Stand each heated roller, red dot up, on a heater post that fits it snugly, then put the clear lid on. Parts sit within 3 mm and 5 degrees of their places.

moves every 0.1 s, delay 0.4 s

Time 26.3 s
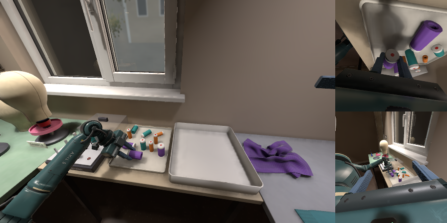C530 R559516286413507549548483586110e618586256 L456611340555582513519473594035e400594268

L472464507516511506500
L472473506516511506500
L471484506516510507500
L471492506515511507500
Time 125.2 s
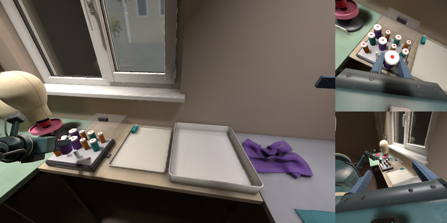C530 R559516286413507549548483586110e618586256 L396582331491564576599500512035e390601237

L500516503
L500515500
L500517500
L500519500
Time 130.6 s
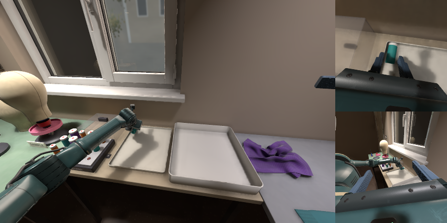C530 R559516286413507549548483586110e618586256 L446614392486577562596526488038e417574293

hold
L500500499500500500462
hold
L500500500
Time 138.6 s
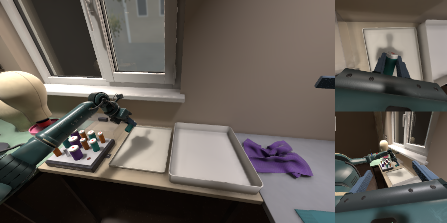C530 R559516286413507549548483586110e618586256 L453591373543582537584478451028e400567287

L501496502515502488500
L500496500515502489500
L495497497516502490500
L483497488516501492500
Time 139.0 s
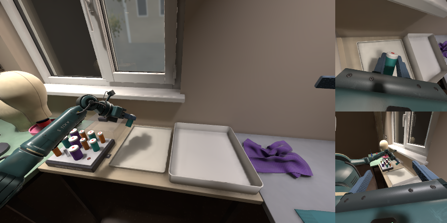C530 R559516286413507549548483586110e618586256 L454583374561562549576471442028e396572282

L471497478515499493500
L463497471515498495500
L460497469514497496500
L458497468514495498500e484513450
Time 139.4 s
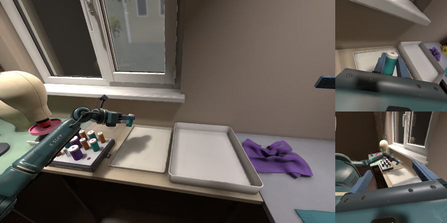C530 R559516286413507549548483586110e618586256 L453582373570540559570474434028e393581274

L457499468513494499500
L457500468512492499500
L457500469512490499500
L456501469511488500500
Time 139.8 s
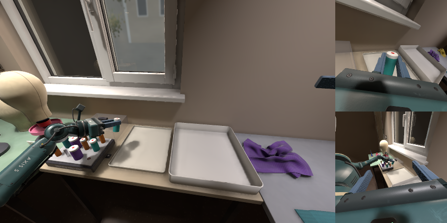C530 R559516286413507549548483586110e618586256 L437580361570522568571483432028e385588256

L456502468510487500500
L455502468509485500500
L454502468509484500500
L454502468508483499500
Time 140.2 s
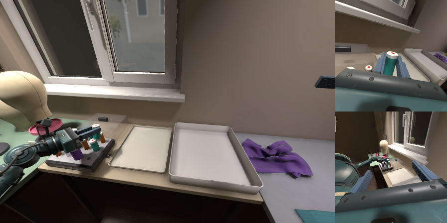C530 R559516286413507549548483586110e618586256 L420580348561508579579494440028e381592234

L454502468507482498500
L455502469506482497500
L458502471506483497500
L469503479504487497500
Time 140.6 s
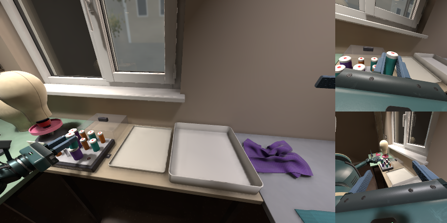C530 R559516286413507549548483586110e618586256 L401580335542497591591502458028e385597215

L482502487503492498500
L492501495
L498501498500499499500
hold
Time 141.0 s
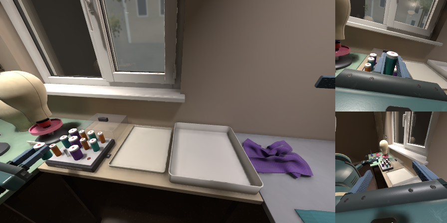C530 R559516286413507549548483586110e618586256 L383580323519488597598502481028e397603202

hold
L501500510
L503500520
L504501530
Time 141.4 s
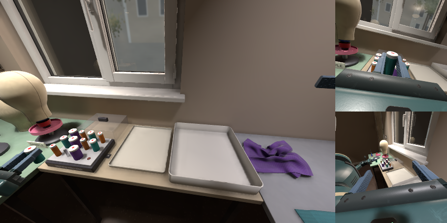C530 R559516286413507549548483586110e618586256 L380580320514486598599500486028e401605199

L505503535
L505505535
L505509531
L503513521
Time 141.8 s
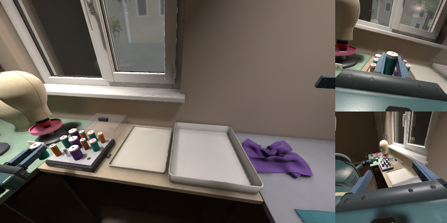C530 R559516286413507549548483586110e618586256 L381581326514486598599500486028e399605202

L502516512
L501516504
L501516501
L500517500
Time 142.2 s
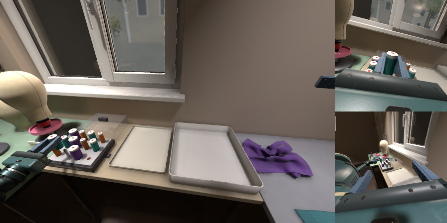C530 R559516286413507549548483586110e618586256 L383583339514486598599500486028e396606214

L500519500
L501524501
L501526501499500499500
L501524500
